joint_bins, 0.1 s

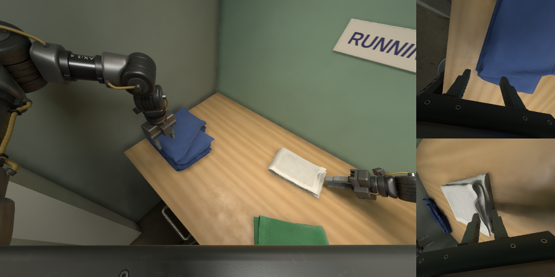R joints 67 91 -112 100 -15 26 -43, 374 -506 893, 40 57 -72, -41 -59 -70, 23. L joints 104 23 -111 107 -71 8 43, 499 171 1011, 0 0 -100, 76 -65 0, 60. Torso joints 804. Base. Head 0 52. Camera 126 0 1495, 62 0 -78, 0 -100 0

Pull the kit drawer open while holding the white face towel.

130 131 132 132 118 122 126 61 128 128 128 128 128 128 128 138 128 128 128 128 128 128
